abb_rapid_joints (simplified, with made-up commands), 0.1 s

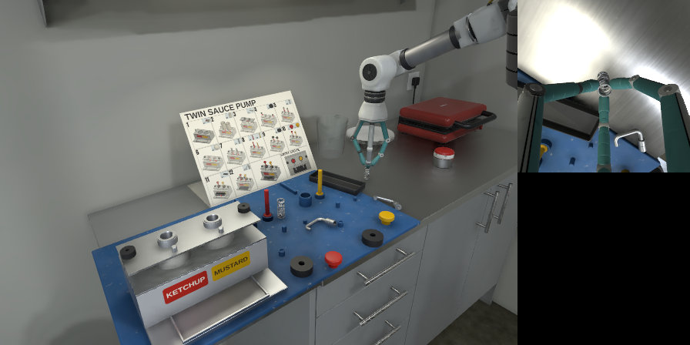R joints 77 127 -109 78 -75 63 -5, 37 -777 66, 0 0 -100, -66 75 0, 15, tips 0 -13 198, 13 8 199, -11 7 199. Torso joints 498. Base. Camera 381 203 525, 1 -90 -43, -100 2 -6
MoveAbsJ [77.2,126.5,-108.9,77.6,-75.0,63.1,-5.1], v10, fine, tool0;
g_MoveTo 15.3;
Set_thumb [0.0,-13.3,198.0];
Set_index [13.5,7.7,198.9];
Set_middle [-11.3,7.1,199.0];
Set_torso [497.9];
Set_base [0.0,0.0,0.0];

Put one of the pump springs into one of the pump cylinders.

MoveAbsJ [73.4,127.4,-102.7,84.5,-76.6,65.2,1.8], v300, fine, tool0;
g_MoveTo 0.5;
Set_thumb [0.0,-4.1,194.9];
Set_index [0.5,-0.3,193.9];
Set_middle [0.6,-1.1,194.0];
Set_base [0.0,0.1,0.0];
